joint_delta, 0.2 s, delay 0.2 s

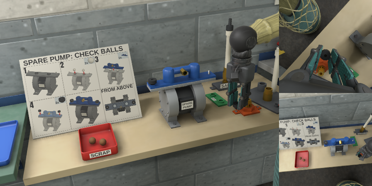R joints 112 32 79 129 105 79 -23, 498 11 883, 0 0 -100, 89 46 0, 28. Torso joints 484. Camera -312 551 1406, 87 -19 -45, -25 -96 -8

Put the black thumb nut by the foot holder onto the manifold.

R496493577451547571084491
